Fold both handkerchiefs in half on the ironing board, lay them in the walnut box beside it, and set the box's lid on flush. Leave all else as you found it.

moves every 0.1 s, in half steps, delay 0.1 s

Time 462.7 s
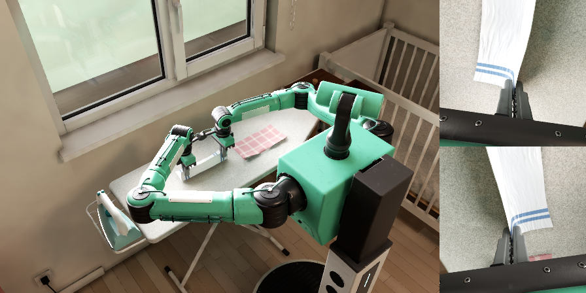C543 R499823569499600501444499583003e586768604 L459822543499600500557500418003e438762453

R519522475 L519520477
R512512486 L510512486
L505502495
hold
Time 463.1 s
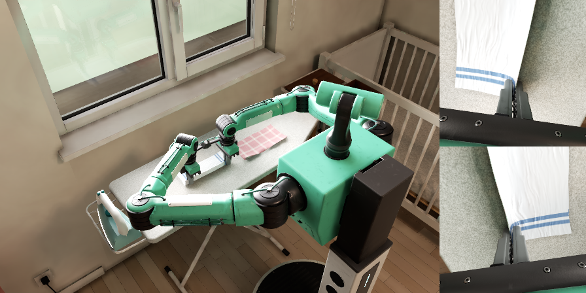C543 R503828563499600501444499583003e587771604 L463828537499600500557500418003e438764449

hold
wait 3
R502500502
hold
hold
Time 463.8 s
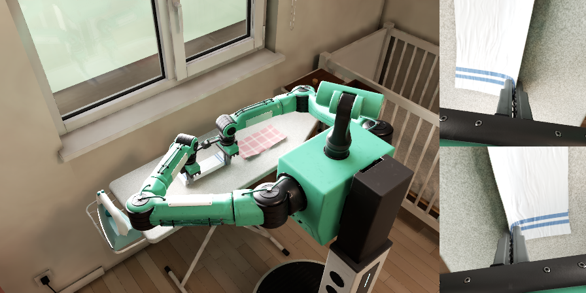C543 R502828564499600500444499583003e587771604 L463828537499600500557500418003e438764449

hold
R504496497500500500536 L502496500500500500536
hold
R504494499 L502494500
R502494500
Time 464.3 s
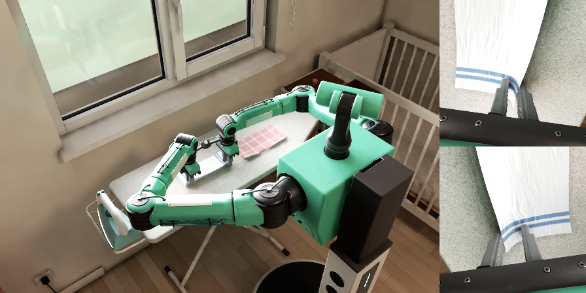C543 R503828563500600501444499583037e587771604 L463827538500600500557500418024e438764449

L504496499
R502498500
hold
hold
R504502499500500500461 L502500500500500500461
